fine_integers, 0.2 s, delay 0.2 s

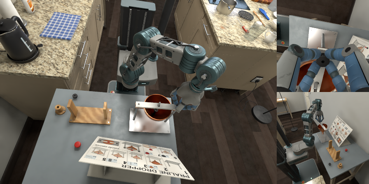R 474 218 250, 0 0 -100, 82 -57 0, 20, tips 0 -19 156, 19 0 156, 0 20 157, -20 0 156. Base. Camera 778 -68 846, -51 12 -85, 0 99 14
47367,21759,25029,27856,14491,0,1968,0,-1869,15648,1901,0,15640,0,1999,15656,-1984,0,15629,0,0,0

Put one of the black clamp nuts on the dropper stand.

47502,21713,24909,31420,-279,-25,469,0,-1016,15252,501,100,14940,-150,391,14803,-584,100,14929,13,0,1
